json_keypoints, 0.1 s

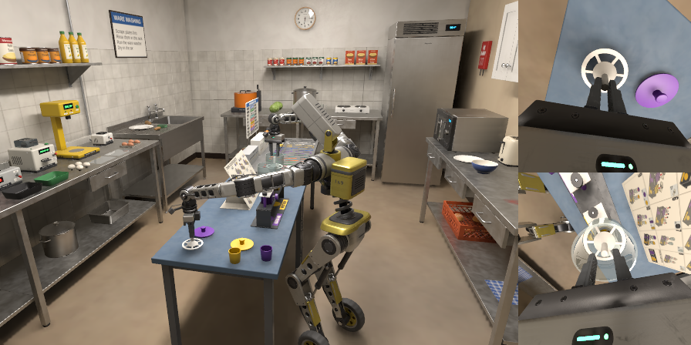R 444 -43 331, 0 0 -100, 96 27 0, 30. L 406 612 83, 1 -1 -100, 70 -72 1, 13. Base. Camera -827 1453 875, 65 -69 -32, -73 -68 -2
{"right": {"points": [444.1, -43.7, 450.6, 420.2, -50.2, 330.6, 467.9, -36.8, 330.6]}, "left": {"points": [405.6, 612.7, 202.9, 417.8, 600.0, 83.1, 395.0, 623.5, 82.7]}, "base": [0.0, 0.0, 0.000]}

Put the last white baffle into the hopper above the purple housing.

{"right": {"points": [443.5, -54.8, 475.6, 419.5, -61.3, 355.6, 467.1, -47.8, 355.6]}, "left": {"points": [411.6, 593.5, 250.9, 419.2, 585.2, 131.0, 405.7, 599.9, 130.8]}}
